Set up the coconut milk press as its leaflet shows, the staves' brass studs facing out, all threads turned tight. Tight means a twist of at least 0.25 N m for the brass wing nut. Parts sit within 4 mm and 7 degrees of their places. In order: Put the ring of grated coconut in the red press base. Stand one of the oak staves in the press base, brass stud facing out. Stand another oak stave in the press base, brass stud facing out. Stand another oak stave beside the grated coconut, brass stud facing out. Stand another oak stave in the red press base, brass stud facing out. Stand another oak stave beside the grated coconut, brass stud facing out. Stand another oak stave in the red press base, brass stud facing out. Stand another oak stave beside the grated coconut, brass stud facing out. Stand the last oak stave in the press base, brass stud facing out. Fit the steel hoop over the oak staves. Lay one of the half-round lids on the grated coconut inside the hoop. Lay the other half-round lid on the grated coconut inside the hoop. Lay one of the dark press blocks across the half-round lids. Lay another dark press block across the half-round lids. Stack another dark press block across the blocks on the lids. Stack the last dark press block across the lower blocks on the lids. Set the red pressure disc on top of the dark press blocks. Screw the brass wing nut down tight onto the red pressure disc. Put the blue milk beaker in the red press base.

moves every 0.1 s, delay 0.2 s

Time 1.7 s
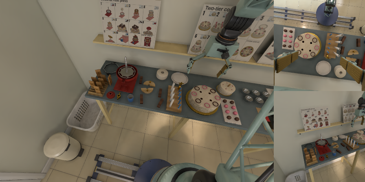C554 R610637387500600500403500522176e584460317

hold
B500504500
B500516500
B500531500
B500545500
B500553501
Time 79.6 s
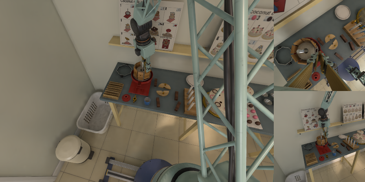C554 R520651416517598509553499415009e525475338

R496515507
R497508503
R498503501
hold
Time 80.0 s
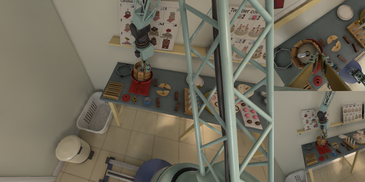C554 R520657420518598511553500415009e524480342

R500500500
hold
R500502500
R500504500
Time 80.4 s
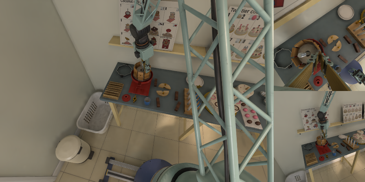C554 R519657420518598511553500415009e523479342

R500506500500499501500
R500506500
R500506500
R500506500
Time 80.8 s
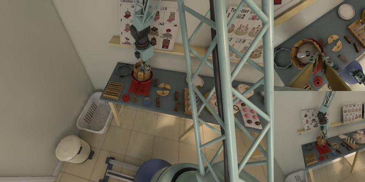C554 R519659420517598511553500415009e524481343

R500505500
R500506500
R500506500
R499504500
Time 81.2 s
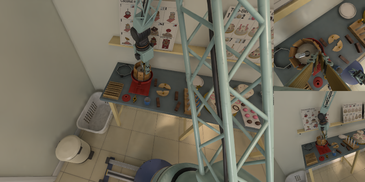C554 R519661420517598511553500415009e523482345

hold
R500501500
hold
R500501500500500500513
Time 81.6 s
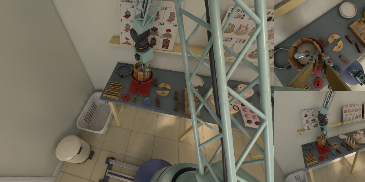C554 R519662420517598511553500415009e523483345

R500501500
hold
hold
hold
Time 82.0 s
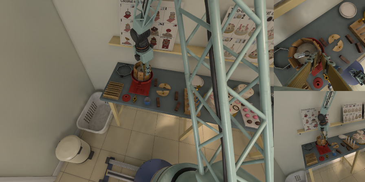C554 R519662420517598511553500415022e523483345

R499495500
R498487499
R496481498
R495480497
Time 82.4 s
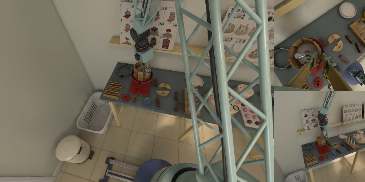C554 R519660419517598511553500415022e523481344

R489481498500501498500
R481482499501501496521
R469484502503500494500
R459488505504500493540
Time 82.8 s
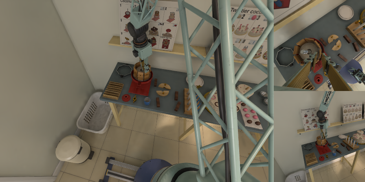C554 R514652419519597512553500415022e520477338

R450495512505501491536
R445505519505501490540
R445518527506501490532
R450528531506500491540
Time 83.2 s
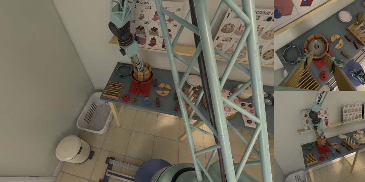C554 R495649423531594518552499414072e503482338

R457535535506500492526
R463539537506500493536
R467542539506499494500
R470544541507499495539
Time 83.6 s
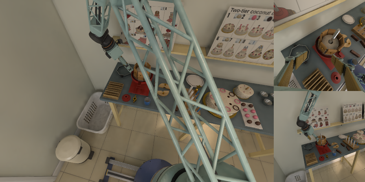C554 R476662437543588522550497413121e484504347

R474545541507499495500
R479546541506498495500
R484545539506498496511
R490544538506498496500
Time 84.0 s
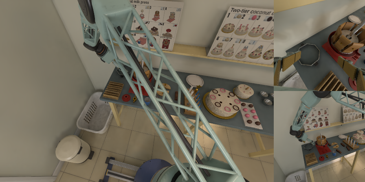C554 R465680453550583526549497413160e471532358

R497537530505498497500
R503528520504498499500
R506516510
hold
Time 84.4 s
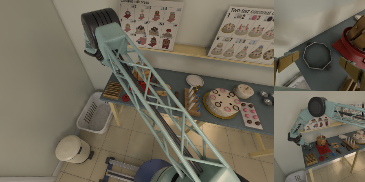C554 R462695465554579528549497413171e468555364

hold
hold
hold
R503504502
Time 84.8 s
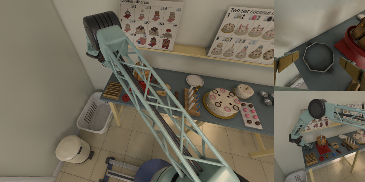C554 R463697466553579531550500414171e468554365

R506507503
R509512505
R510513506
R509512506
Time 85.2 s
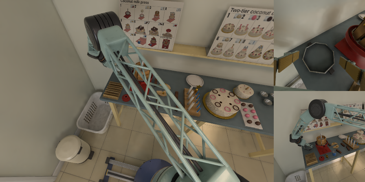C554 R465700467553579531550500414171e469556366

R507510505
R504507502
R502504501501500500464
hold
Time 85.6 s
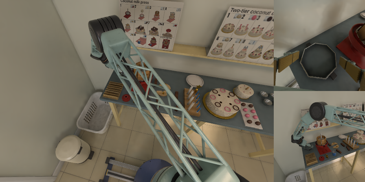C554 R468704469553579531550500414171e470560368

hold
hold
hold
hold
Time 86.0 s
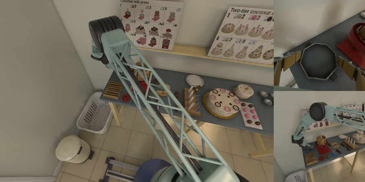C554 R468704470553579531550500414148e470560368

R500499500
R500493500
R499484498501501502500
R494472491506509508500
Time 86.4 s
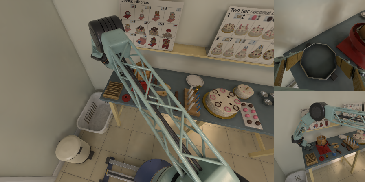C554 R468703469553579532550500414148e470559367

R489462483511518515500
R485455473513525520500
R485452466512529523500
R488452463510532523500
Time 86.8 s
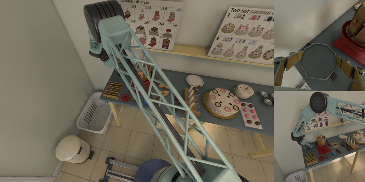C554 R464690463545583534529523407148e473539361

R491452463508533523500
R495453463506534524500
R499452462505535525500
R504451463505537525500
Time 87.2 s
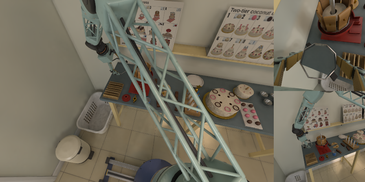C554 R460670447530590531474539412148e480511350

R508451464503539525500
R514452466502541525500
R519453468501543526500
R523456471499543526500
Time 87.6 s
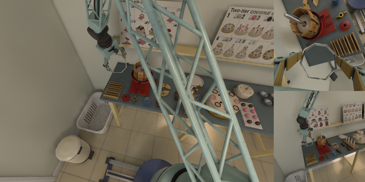C554 R463650432511595529420526446148e495485336

R526458474498544525500
R529462478497544524500
R532466482496544524500
R533471487495543523500
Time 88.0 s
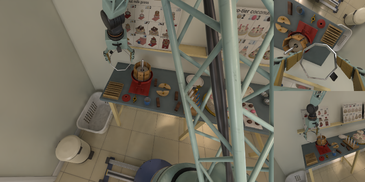C554 R473633420493596528401491506148e513467322

R534477491495541522500
R531481495495538520500
R529487498495534518500
R527491500495531517500
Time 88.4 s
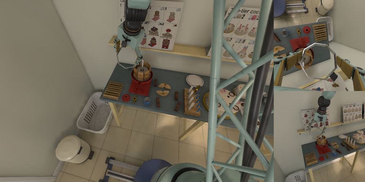C554 R486623416479592532430463561148e528457313

R524494502495529516500
R522497503496527515500
R520499504496525514500
R520501505496525514500
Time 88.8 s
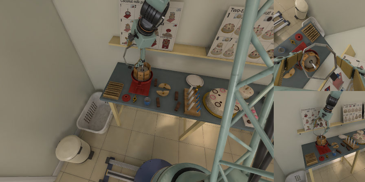C554 R496620416471589536473456586148e537455311

R518503507495524514500
R517506508496524514500
R516508510495524514500
R514511511495526515500
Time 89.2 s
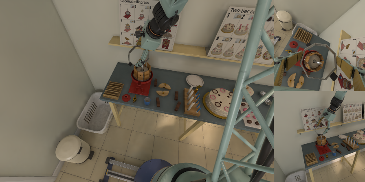C554 R504621419467585542515461591148e542455313

R513515513494528517500
R511519516494530517500
R509522518492533518500
R506525518491532517500
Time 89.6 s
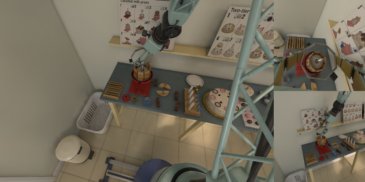C554 R510628424465580548558478579148e545460321

R503523514493523512500
R501520509497513507500
R501525508499506503500
R501532509
